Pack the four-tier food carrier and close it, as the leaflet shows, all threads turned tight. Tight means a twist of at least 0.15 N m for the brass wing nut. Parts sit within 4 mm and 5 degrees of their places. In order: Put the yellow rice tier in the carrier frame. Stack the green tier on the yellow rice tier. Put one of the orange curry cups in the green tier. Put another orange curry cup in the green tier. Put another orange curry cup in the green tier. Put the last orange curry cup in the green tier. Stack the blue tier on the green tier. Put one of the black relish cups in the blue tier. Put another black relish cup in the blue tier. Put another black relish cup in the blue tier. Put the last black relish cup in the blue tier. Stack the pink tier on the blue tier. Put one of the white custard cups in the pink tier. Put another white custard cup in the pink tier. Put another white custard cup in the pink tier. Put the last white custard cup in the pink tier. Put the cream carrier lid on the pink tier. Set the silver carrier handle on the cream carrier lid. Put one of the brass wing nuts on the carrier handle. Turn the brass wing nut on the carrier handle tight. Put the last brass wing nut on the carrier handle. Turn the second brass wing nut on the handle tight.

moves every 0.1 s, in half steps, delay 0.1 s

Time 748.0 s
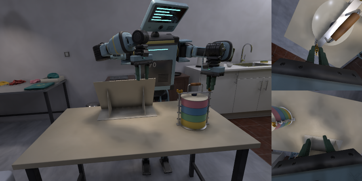C516 R508543442502600501411502455042e446505484 L604563444499600500476500597013e654518502

L502500499499586498500
L502500499499556498500
L502500499499542498500
L502500499499538498500
L502500499499538498500
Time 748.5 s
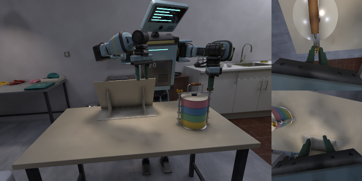C516 R508543442502600501411502455042e446505484 L604563444500600500534500594013e654517502

L502500499500540500500
L502500499500564500500e501492502
L502500499499592498500
L502500499499572498500
hold
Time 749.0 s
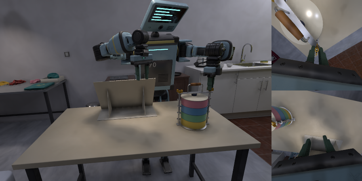C516 R508543442502600501411502455042e446505484 L604563444500600500581500558013e654517502

L502500499498506501500
hold
hold
L502500499499494498528
L502500499500484500500
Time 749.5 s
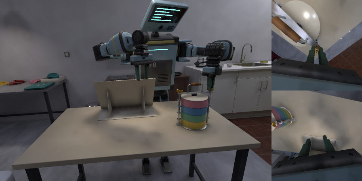C516 R508543442502600501411502455042e446505484 L604563444500600499582500557016e654517503

L500500500500446500500
L498502501500404500500
L497500499500386500500e499500498
L500500500500384500500
L500500500500384500500
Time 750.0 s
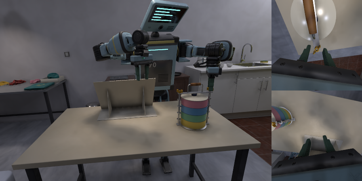C516 R508543442502600501411502455042e446505484 L604563444501600499513500599041e654517502

L500500500501384502500
L500500500501382502500e500500500
L500500500500382500500
L500498500500384500500
L498500501500384500500
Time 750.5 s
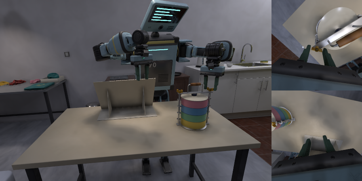C516 R508543442502600501411502455042e446505484 L604563444500600500417500556041e654519502

L500500500500384500500e500502500
L500502500500384500500
L500500500500384500500
L498500501501392502500
L500500500499432503500
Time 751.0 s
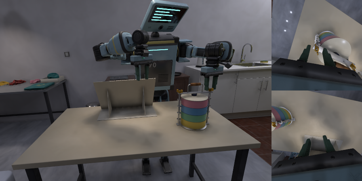C516 R508543442502600501411502455042e446505484 L604563444500600501412501453041e653520502

L500500500500476500500
hold
hold
L500500500500504500460
L500500500498516501460
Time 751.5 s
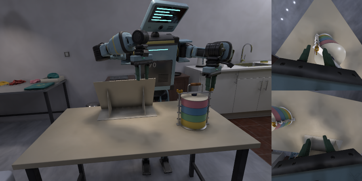C516 R508543442502600501411502455042e446505484 L604563444500600501417501444036e653521502

L500500500498554501464e504490502
L500500500500594500500
L500500500500614500500
L500500500500618500500
L500500500500616500500e500492500
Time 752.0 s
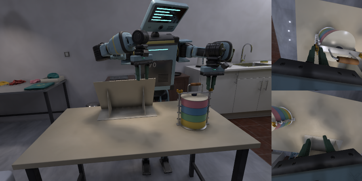C516 R508543442502600501411502455042e446505484 L604563444500600500403500525013e654519502

L500500500500616500500
L500500500500616500500
L497500499499616498500
L498500501499618498500e502492499
L498500501500618500500
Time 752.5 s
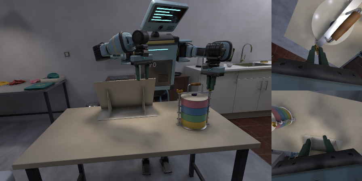C516 R508543441502600501411502455042e446505484 L604563444500600500478500598013e654518502

L498500501500616500500
L498500501500616500500
L498500501500618500500e500494500
L498500501500610500500
L498500501500568500500
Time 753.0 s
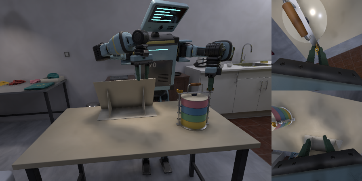C516 R508543441502600501411502455042e446505484 L604563444500600500576500564013e654517502

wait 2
L498500501500500500500
hold
L498500501500500500529
L498500501500496500500
L498500501500484500500
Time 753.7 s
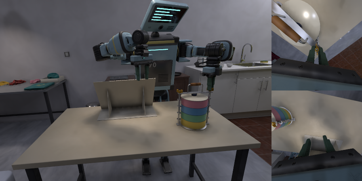C516 R508543442502600501411502455042e446505484 L604563444500600500583499556026e654517502

L500500500500444500500
L502502499500404500500e501500502
L502500499500388500500
L500498500500384500500
L500500500500384500500
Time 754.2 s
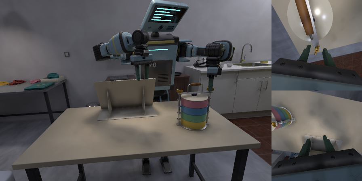C516 R508543442502600501411502455042e446505484 L604563444500600500524500597042e654518502

L500500500500384500500e501500502
L500500500500384500500
L500500500500382500500
L500502500500384500500
L500500500500384500500e502502499
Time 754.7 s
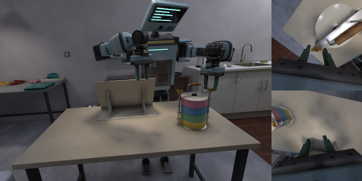C516 R508543442502600501411502455042e446505484 L604563444500600501424500564042e654519502

L500500500500384500500
L500500500500384500500
L500498500500384500500
L500500500500390500500e499500503
L500500500500432500500
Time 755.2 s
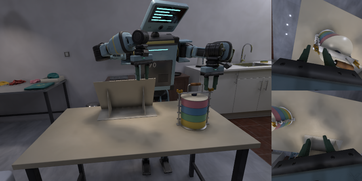C516 R508543442502600501411502455042e446505484 L604563444500600501408501461042e653520502

L500500500500476500500
hold
hold
L500498500498506501460
L500498500500516500460
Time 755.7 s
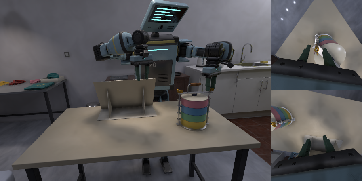C516 R508543442502600501411502455042e446505484 L604563444500600501417501444042e654520502

L500500500500554500464
L500500500500596500500
L500500500500614500500
L500502500500616500500e503492501
L500502500500616500500
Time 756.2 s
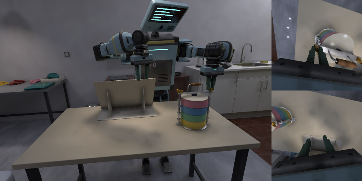C516 R508543442502600501411502455042e446505484 L604563444500600500401500514013e654519502

L500502500500616500500
L500502500500616500500
L500502500500612500500e502492499
L500502500500584500500
L500502500500554500500
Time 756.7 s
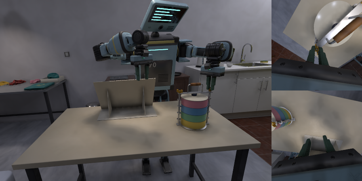C516 R508543442502600501411502455042e446505484 L604563444500600500463500593013e654518502

L500502500500540500500
L500502500500538500500
L500502500500538500500
L500502500500542500500
L500502500500568500500
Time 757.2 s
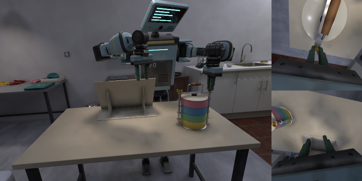C516 R508543442502600501411502455042e446505484 L604563444500600500502500600013e654518502

L500502500500598500500e500494500
L500502500500612500500
L500502500500610500500
L500502500500572500500
L500502500500528500500
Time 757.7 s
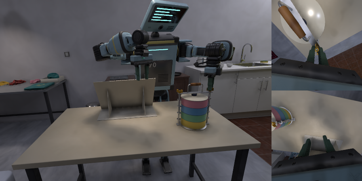C516 R508543442502600501411502455042e446505484 L604563444500600501580500561013e654517502

hold
hold
L500502500500494500529
L500502500500484500500
L500500500500446500500
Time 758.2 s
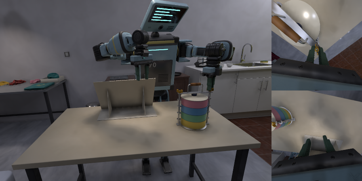C516 R508543442502600501411502455042e446505484 L604563444500600501581500558028e654517502

L500498500500404500500e500496500
L500500500500386500500
L500498500500384500500
L500502500500384500500
L500500500500384500500e500500500
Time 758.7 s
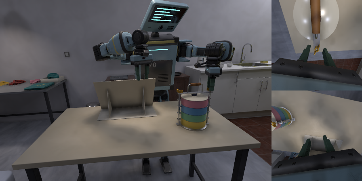C516 R508543442502600501411502455042e446505484 L604563444500600500502500600042e654518502

L500500500500382500500
L500498500500382500500
L500500500500384500500
L500500500500384500500e499502498
L500502500500384500500
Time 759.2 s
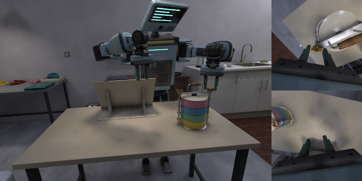C516 R508543442502600501411502455042e446505484 L604563444500600500411500546042e654519502

L500500500500384500500
L500500500501384502500
L500500500501392502500e500500500
L500500500500432500500
hold
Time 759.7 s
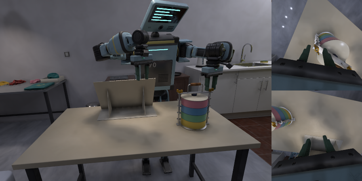C516 R508543442502600501411502455042e446505484 L604563444500600501415500447042e654520502

hold
L500500500500500500500
hold
L500500500500500500460
L500500500500504500460
L500500500500516500462
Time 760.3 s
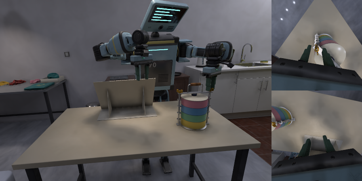C516 R508543442502600501411502455042e446505484 L604563444500600500417500445023e654520502

L500500500500554500500
L500500500500594500500
L500500500500614500500
L500500500500616500500e500492500
L500500500500616500500
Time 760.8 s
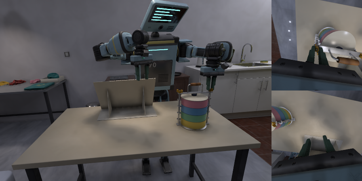C516 R508543442502600501411502455042e446505484 L604563444500600500403500524013e654519502

L500500500500612500500
L500500500500584500500
L500500500500554500500
L500500500500540500500
L500500500500538500500e503492501
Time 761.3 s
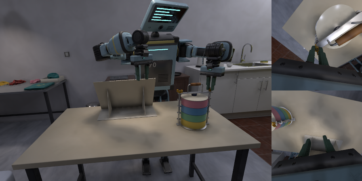C516 R508543442502600501411502455042e446505484 L604563444500600501443500582013e654519502

L500500500500538500500
L500500500500542500500
L500500500500568500500
L500502500500594500500
L500502500500582500500
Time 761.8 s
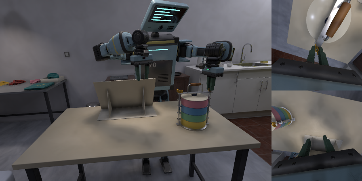C516 R508543442502600501411502455042e446505484 L604563444500600501498499600013e654518502

L500502500500556500500
L500502500500542500500e501492502
L500502500500538500500
L500502500500538500500
L500502500500540500500
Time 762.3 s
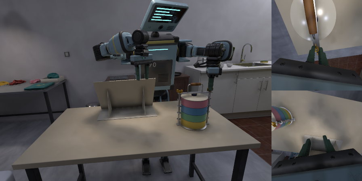C516 R508543442502600501411502455042e446505484 L604563444500600501541499591013e654517502

L500502500500564500500
L500502500500592500500
L500502500500572500500
L500502500500530500500
hold
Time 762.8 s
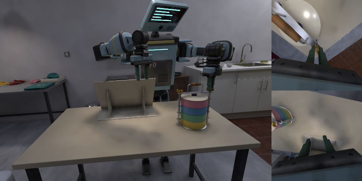C516 R508543442502600501411502455042e446505484 L604563444500600500583500556013e654517502

hold
L500502500500496500529
L500502500500484500500
L500500500500444500500e503496501
L500498500500404500500
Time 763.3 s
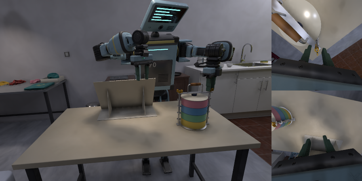C516 R508543441502600501411502455042e446505484 L604563444500600501571499571042e654517502

L500498500500386500500
L500500500500384500500
L500500500500384500500e500500500
L500500500500384500500
L500498500500384500500
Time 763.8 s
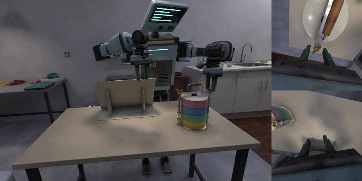C516 R508543442502600501411502455042e446505484 L604563444500600500469500595042e654518502

L500500500500384500500
L500500500500384500500e500502500
L500502500500384500500
L500500500500382500500
L500500500500382500500
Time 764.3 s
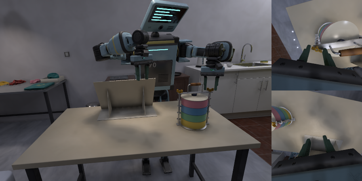C516 R508543442502600501411502455042e446505484 L604563444500600500401500515042e654520502

L500500500500384500500e498500501
L500500500500392500500
L499500498500432500500
hold
L500500500
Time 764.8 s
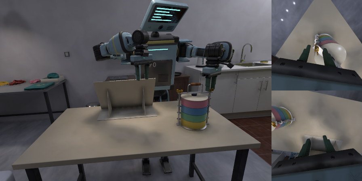C516 R508543442502600501411502455042e446505484 L604563444500600501417501444042e653520502

hold
L500500500500500500460
L500500500500504500460
L500500500500516500465
L500500500500554500500
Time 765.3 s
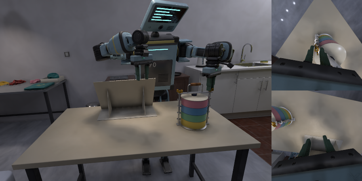C516 R508543442502600501411502455042e446505484 L604563444501600501414501448013e653520502

L500500500500594500500
L500500500500612500500e504492499
L500500500500616500500
L500500500500618500500
L500500500500612500500
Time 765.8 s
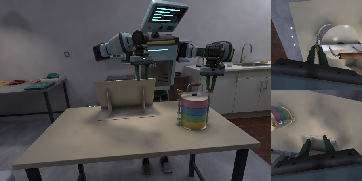C516 R508543442502600501411502455042e446505484 L604563444500600500411500545013e654519502

L500500500500584500500e501492502
L500500500500554500500
L500500500500540500500
L500500500500538500500
L500500500500538500500
